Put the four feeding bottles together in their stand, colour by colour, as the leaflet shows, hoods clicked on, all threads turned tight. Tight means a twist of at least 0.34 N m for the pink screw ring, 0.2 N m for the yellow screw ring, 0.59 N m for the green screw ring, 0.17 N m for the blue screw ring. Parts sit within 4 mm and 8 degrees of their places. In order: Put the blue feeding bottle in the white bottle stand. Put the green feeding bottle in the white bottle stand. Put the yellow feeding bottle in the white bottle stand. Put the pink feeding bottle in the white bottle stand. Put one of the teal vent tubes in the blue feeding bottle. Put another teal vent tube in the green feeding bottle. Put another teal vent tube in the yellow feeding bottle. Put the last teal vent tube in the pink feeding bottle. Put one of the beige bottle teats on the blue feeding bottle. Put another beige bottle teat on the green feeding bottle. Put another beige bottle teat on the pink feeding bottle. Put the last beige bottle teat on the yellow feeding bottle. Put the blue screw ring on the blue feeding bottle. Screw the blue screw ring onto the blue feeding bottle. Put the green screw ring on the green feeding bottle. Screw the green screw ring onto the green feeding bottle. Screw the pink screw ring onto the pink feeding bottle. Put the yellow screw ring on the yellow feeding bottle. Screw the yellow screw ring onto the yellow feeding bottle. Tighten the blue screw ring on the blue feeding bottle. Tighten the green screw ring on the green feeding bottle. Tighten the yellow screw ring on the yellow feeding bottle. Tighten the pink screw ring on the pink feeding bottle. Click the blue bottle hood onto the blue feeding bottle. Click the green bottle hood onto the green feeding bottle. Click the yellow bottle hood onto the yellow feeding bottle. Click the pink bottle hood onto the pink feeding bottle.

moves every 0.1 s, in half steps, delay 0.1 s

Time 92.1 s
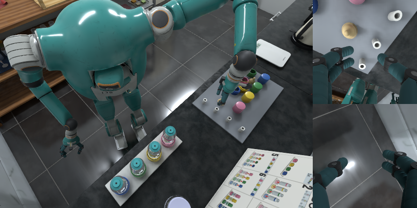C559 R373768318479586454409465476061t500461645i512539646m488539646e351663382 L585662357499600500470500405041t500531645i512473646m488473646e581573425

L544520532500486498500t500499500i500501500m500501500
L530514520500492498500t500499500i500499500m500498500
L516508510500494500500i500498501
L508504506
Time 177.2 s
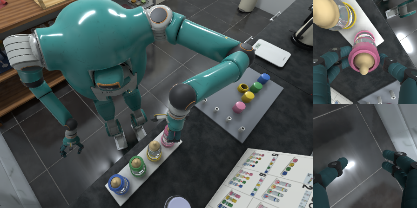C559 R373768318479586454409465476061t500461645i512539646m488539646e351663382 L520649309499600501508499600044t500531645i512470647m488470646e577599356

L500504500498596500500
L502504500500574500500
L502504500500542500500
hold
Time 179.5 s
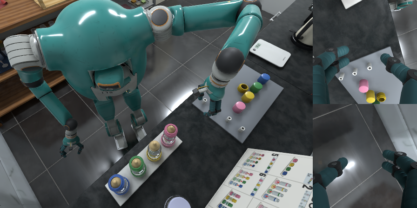C559 R373768318479586454409465476061t500461645i512539646m488539646e351663382 L556640334499600499463500593056t500537645i512464647m488464647e587582402

L613532573502410500500
L613530573502410498500
L613532575502410498500
L611534575500410500500
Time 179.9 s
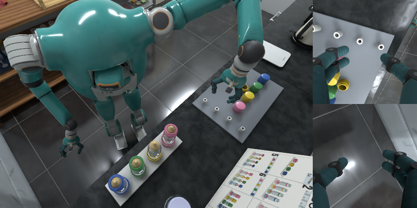C559 R373768318479586454409465476061t500461645i512539646m488539646e351663382 L580647351499600500412499548056t500537645i512464647m488464647e580571423

L609538575500410500500
L609542573502410498500e492496516
L607544573502410498500
L601542567500416500500
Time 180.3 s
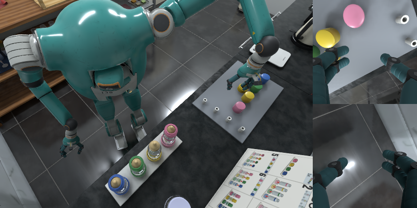C559 R373768318479586454409465476061t500461645i512539646m488539646e351663382 L604655368499600500402500480056t500537645i512464647m488464647e576567430

L591540561500424500500
L564534543500446498500
L538524528500468498500
L516514512502484498500
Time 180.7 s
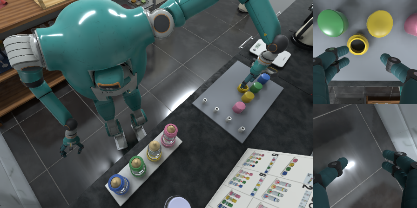C559 R373768318479586454409465476061t500461645i512539646m488539646e351663382 L623663381499600500427499431056t500537645i512464647m488464647e578569428

hold
hold
L500498500
L500500500
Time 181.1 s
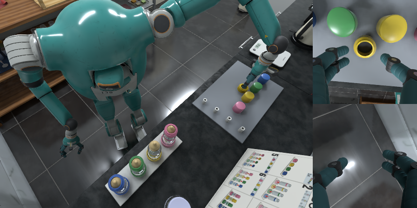C559 R373768318479586454409465476061t500461645i512539646m488539646e351663382 L625665383500600501433501426056t500537645i512464647m488464647e579570427

L500512498
L500528496
L500542498
L498550500498500500500
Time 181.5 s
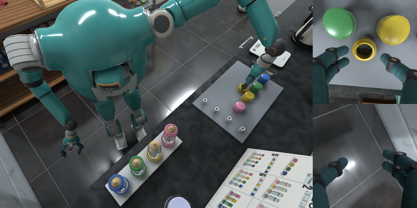C559 R373768318479586454409465476061t500461645i512539646m488539646e351663382 L625669382500600501432501426056t500537645i512464647m488464647e579572427

L498542500
L500526498
L500512500
hold
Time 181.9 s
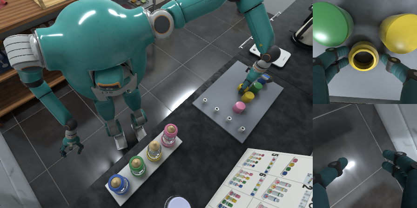C559 R373768318479586454409465476061t500461645i512539646m488539646e351663382 L625677382500600500432500426056t500537645i512464647m488464647e581575424

hold
L500500500
Lt500496500i500504500m500504500
Lt500495500i500505500m500505500
Lt500495500i500505500m500505500
Lt500495500i500505500m500505500
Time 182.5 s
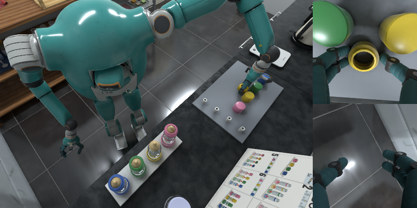C559 R373768318479586454409465476061t500461645i512539646m488539646e351663382 L625677382500600500432500426049t500533645i512468647m488467647e582575424

Lt500501500i500501500m500501500
Lt500494499i500505499m500504499
Lt500486497i500510498m500509498
Lt500481495i500514497m500513497
L500498500
L500482500t500482495i500515496m500515497
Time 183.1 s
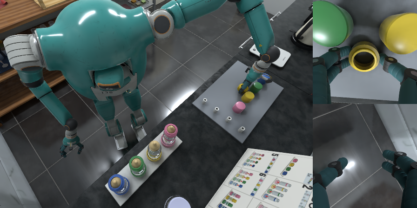C559 R373768318479586454409465476061t500461645i512539646m488539646e351663382 L625677382500600500432500426044t500531645i512469647m488469646e582575424

L500462500
L494438496500494500500
L482424486500484502500
L452430466500468502500
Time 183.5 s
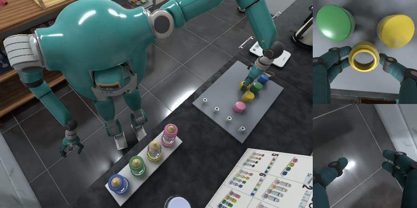C559 R373768318479586454409465476061t500461645i512539646m488539646e351663382 L625669382500600500434500425044t500530645i512470646m488470646e579572426

L422446445500454502500
L403454431500444500500
L397456425500436502500e498498500
L393458425500434502500e508510492
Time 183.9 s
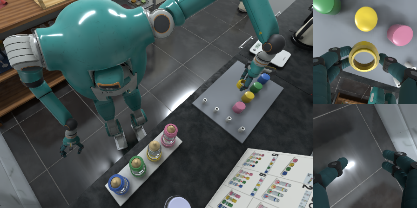C559 R373768318479586454409465476061t500461645i512539646m488539646e351663382 L610656371500600500461500408044t500530645i512470646m488470646e576566429

L393460423500434502500
L393464423500432502500
L389470421500432504500
L389470421500432504500
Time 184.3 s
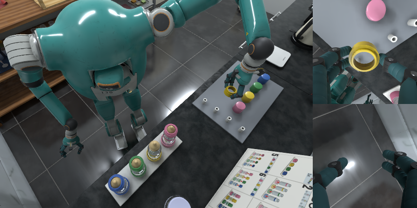C559 R373768318479586454409465476061t500461645i512539646m488539646e351663382 L586647354501600500509500400044t500530645i512470646m488470646e579569425

L389470423500432502500
L389470423500432502500
L389470423500432502500e519554376
L391472423500434502500
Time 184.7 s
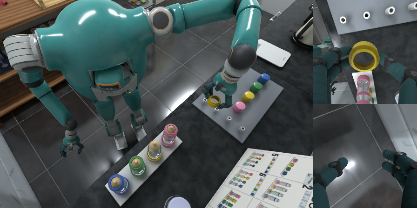C559 R373768318479586454409465476061t500461645i512539646m488539646e351663382 L562640336500600500557500418044t500530645i512470646m488470646e587583406

L389470423502434502500
L389470423502432502500
L387472421500432502500
L387482423500434502500e441496371
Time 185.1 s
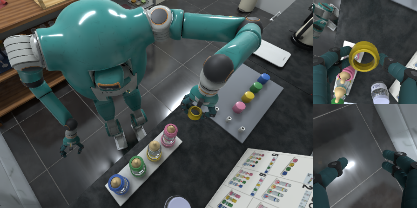C559 R373768318479586454409465476061t500461645i512539646m488539646e351663382 L539634319500600501589500455044t500530645i512470646m488470646e585590375

L387492423500434502500e431474385
L393498425500436502500e425470399
L405504433500444500500
L430508451500460502500
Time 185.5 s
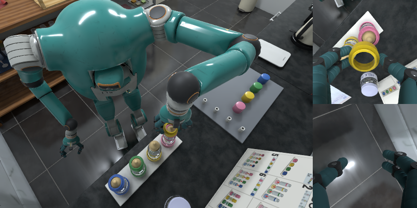C559 R373768318479586454409465476061t500461645i512539646m488539646e351663382 L512631300500600501600500508044t500530645i512470646m488470646e566586343

L458510472498476502500
L482506488498488500500
hold
hold
